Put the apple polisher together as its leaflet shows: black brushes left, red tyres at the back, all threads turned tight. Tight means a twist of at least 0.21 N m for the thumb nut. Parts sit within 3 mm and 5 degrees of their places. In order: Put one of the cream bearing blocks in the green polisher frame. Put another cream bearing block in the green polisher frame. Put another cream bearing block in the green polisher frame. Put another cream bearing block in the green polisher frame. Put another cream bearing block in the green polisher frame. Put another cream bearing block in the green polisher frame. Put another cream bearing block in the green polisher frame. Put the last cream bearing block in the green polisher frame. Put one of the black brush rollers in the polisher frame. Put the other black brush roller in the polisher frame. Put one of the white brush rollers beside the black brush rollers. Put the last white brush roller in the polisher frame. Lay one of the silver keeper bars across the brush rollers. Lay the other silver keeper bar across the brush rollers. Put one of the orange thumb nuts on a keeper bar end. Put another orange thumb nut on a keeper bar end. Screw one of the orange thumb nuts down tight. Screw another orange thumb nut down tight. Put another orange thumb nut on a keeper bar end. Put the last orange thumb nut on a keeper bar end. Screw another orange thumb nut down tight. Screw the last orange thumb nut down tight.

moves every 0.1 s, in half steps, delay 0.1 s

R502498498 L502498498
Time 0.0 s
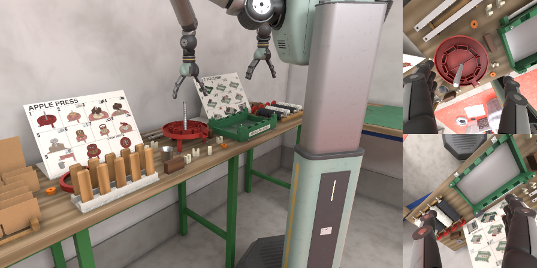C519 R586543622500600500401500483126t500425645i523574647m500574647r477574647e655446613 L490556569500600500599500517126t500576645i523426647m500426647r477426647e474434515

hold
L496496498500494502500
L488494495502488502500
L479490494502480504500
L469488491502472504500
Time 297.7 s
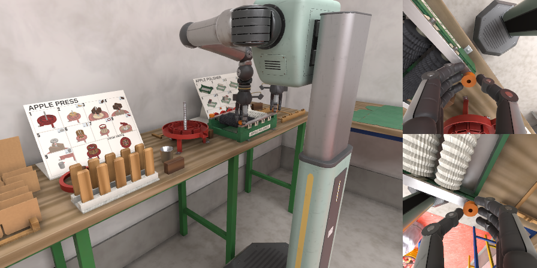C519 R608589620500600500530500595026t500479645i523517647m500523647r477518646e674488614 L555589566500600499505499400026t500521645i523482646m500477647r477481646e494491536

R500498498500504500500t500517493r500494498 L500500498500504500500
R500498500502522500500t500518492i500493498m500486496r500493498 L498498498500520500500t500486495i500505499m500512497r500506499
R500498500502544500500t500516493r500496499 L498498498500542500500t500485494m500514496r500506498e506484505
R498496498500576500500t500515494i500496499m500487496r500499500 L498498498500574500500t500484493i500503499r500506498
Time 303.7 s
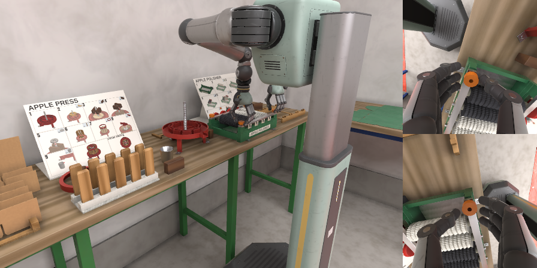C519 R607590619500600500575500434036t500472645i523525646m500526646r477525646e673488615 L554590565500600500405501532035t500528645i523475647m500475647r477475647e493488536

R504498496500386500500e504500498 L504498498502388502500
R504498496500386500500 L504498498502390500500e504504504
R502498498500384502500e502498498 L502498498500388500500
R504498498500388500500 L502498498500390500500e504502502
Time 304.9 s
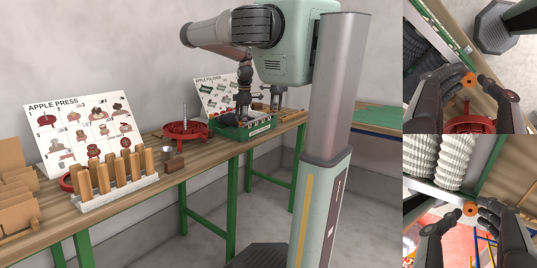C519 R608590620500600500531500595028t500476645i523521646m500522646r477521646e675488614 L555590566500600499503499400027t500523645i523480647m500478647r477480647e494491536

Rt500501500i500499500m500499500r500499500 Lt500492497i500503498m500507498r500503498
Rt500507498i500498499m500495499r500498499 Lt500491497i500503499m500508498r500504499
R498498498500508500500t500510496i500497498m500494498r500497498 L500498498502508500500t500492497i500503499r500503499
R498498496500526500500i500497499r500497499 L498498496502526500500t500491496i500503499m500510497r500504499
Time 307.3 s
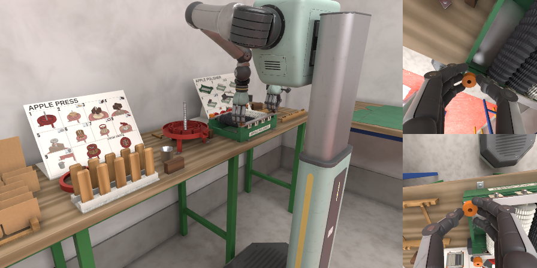C519 R607590622501600500419501442023t500480645i523513645m500521647r477513645e673488615 L552590567500600500548500588023t500520645i523488644m500480647r477485645e500473538

R501498494502614500500 L507498493498612498500e504504502
R501498494502614500500t500509497r500501500 L507500493500614500500e504500502
R501498494502614502500i500501500m500493498 L505498490500612500500m500510497e506500503
R501498494502614502500 L505498490498612500500e502508502
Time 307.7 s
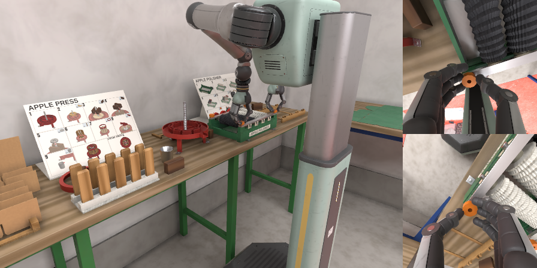C519 R608590622501600500403501522023t500480645i523513645m500521647r477512645e673488615 L553590568500600500597500524023t500520644i523488644m500480647r477485645e501473539

R499498494500612500500t500508497 L503500490498612500500e506496503
R499498494500614500500t500509497i500499500m500492498 L501498490498612500500e516478504
R499498494502600500500t500505499i500499500m500496499 L501498492498598500500t500494498m500506498r500502499
R498498496502574500500t500501500i500499500m500499500 L499498492498574500500t500499500m500501500r500501500
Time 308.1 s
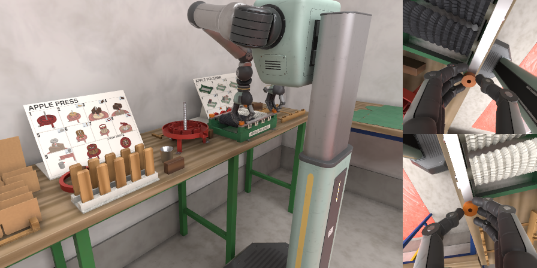C519 R609590621501600500452501588024t500480645i523513645m500521647r477513645e674488614 L555590568500600500583500445023t500520644i523488644m500479647r477485645e503472539

R498498496500548500500t500499500i500501500m500501500 L497498494500546500500t500501500m500499500r500499500
Rr500501500 L496498496500520500500t500501500i500499500
Rt500499500i500502500m500501500r500502500 Lt500501500i500498500m500499500r500499500
R498500498t500499500i500502500r500502500 Li500497500r500498500
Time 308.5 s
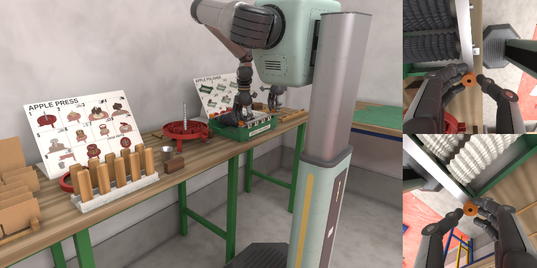C519 R609590620500600500488500599027t500478645i523514645m500523647r477513645e674489614 L555590567500600500557500418027t500522645i523488644m500477647r477485646e505468540

Rt500495500i500505500m500504500r500505500 Lt500504499i500495500m500496499r500495500
Rt500493500i500509501m500505500r500509501 Lt500506499i500491501r500492500
R500498498500492500500i500509501m500503499r500509501 L500500498500490500500t500506500i500491502m500498500r500493501
R500498498500474500500t500498500 L500500496500472500500t500503500i500493502m500499500r500495501
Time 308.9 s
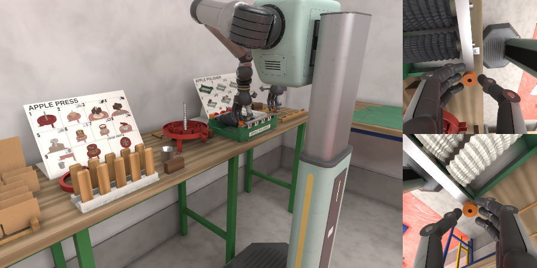C519 R608590621500600500487500599035t500473645i523520646m500526647r477520646e674489614 L554590567500600500558500418034t500526644i523481645m500474647r477479646e505469540

R500498500500446500500m500499500r500504501 L498498498502446500500t500500501
R498498500500416500500 L496498498502414500500r500498500
R496498500500398500500 L496500498500394500500i500499500
R496496500500394500500 L496500498500388500500i500499500r500499500
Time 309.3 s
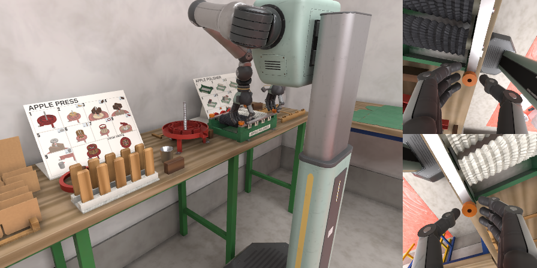C519 R608590621500600500452500588037t500472645i523524646m500526647r477525647e674489614 L554590567500600500584500446036t500527645i523476646m500474647r477475646e502472539

R496496500500392502500 L496498498502388502500
R496498498500390502500e495496506 L498498496500388502500
R498498498500392500500 L498500496500390500500
R496498498500392500500 L497500494502388500500
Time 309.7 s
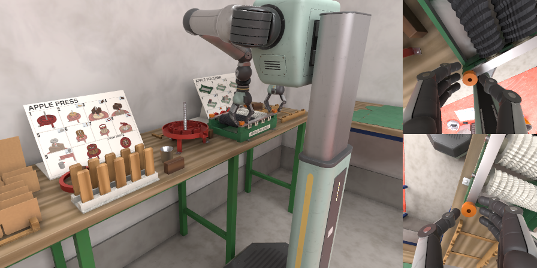C519 R607590621500600500404500527036t500472645i523525646m500526647r477525647e674489615 L553590567500600500597500526035t500527645i523475646m500474647r477475646e498480538

R496500496500392500500i500501501 L497500494502388502500
R496498496500392500500 L499498494500390502500
R497498494500392500500 L501498494500390500500
R499498494500392500500e495494506 L499498492502388500500e494508499
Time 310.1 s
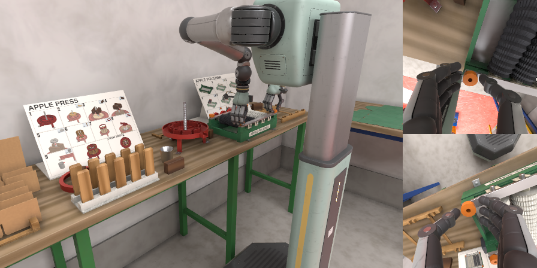C519 R606590621500600500414500448036t500472645i523525647m500526647r477525647e673489615 L553590567500600500545500589035t500527645i523475646m500474647r477475646e494487536

R499498494500392500500 L499500492502388502500e504496502
R499496494500392500500 L501498492500388502500e504498502
R501498492500394500500 L503500492500388500500e504500504
R501498492500392500500e500500500 L503498494500388500500e498506500
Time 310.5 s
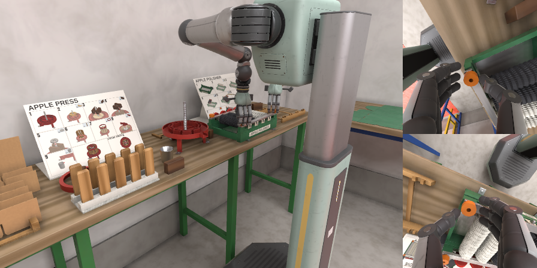C519 R606590621500600500478500403036t500472645i523526647m500526647r477525647e672488616 L553590566500600500465500594035t500527645i523475646m500474647r477475646e493489536

R501498494500390500500e498494502 L503498494502388500500e504498504
R501498494500390500500 L502498496502386500500
R503498494500392500500 L504500496500388500500e504502502
R503498494500392500500 L504500496500388500500e509498507
